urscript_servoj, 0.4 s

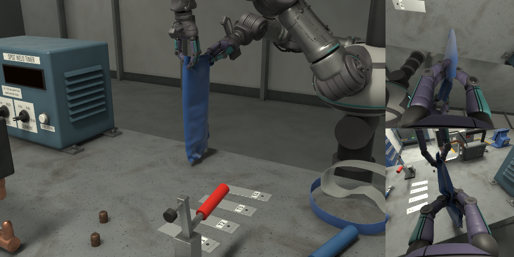R joints 104 -19 100 67 -98 -35 111, 302 287 1107, 22 90 -39, 97 -24 0, 0, tips 0 -4 98, 8 3 99, -8 3 98. L joints 145 6 -58 65 30 -97 132, 303 381 1111, -1 -14 -99, 100 9 -2, 0, tips 0 4 97, 8 -3 98, -8 -3 98. Torso joints 289. Camera -191 1132 1272, 51 -79 -33, -84 -54 -2
servoj([1.8233, -0.3314, 1.7485, 1.1628, -1.7185, -0.6069, 1.9298]) # right
rq_move(255) # right
set_thumb([0.000, -0.004, 0.098]) # right
set_index([0.008, 0.003, 0.099]) # right
set_middle([-0.008, 0.003, 0.098]) # right
servoj([2.5385, 0.1134, -1.0064, 1.1276, 0.5232, -1.6943, 2.2963]) # left
rq_move(255) # left
set_thumb([0.000, 0.004, 0.097]) # left
set_index([0.008, -0.003, 0.098]) # left
set_middle([-0.008, -0.003, 0.098]) # left
set_torso([0.289])

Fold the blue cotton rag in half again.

servoj([1.8432, -0.3293, 1.7697, 1.1565, -1.6760, -0.6307, 1.8940]) # right
set_thumb([0.000, 0.015, 0.086]) # right
set_index([0.008, -0.013, 0.090]) # right
set_middle([-0.008, -0.010, 0.091]) # right
servoj([2.5628, 0.1084, -1.0146, 1.1328, 0.5209, -1.6965, 2.2905]) # left
set_thumb([0.000, -0.014, 0.087]) # left
set_index([0.008, 0.011, 0.090]) # left
set_middle([-0.008, 0.011, 0.090]) # left
